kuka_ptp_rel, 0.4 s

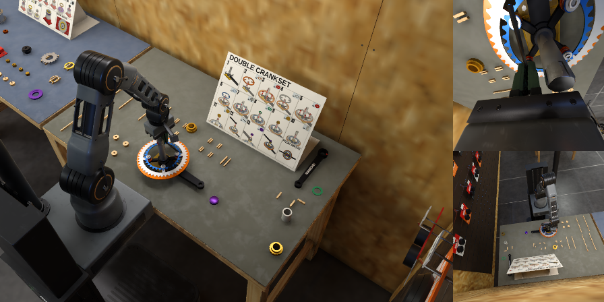R joints -9 24 127 0 30 106, 412 55 97, 0 0 -100, -99 13 0, 4. Torso joints 584. Base. Camera -278 -723 1273, 51 36 -78, 58 -82 0

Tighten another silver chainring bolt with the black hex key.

PTP_REL {A1 0.13, A2 -2.01, A3 -0.06, A4 0.06, A5 2.14, A6 -1.25}
GRIP(0.0)
